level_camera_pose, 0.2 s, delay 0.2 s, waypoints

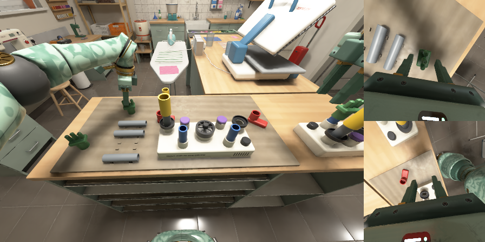R 376 173 261, -1 100 -8, -16 -8 -98, 38. L -256 331 460, -26 96 -7, -28 -1 96, 55. Base. Camera 428, 0 72 69, 100 0 0
R594543315499600492484492402038 L436583365474596493472499596055 B500500500

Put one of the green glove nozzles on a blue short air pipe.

R594543315500600493484493402038 L437594365474596493472499596055 B500499500
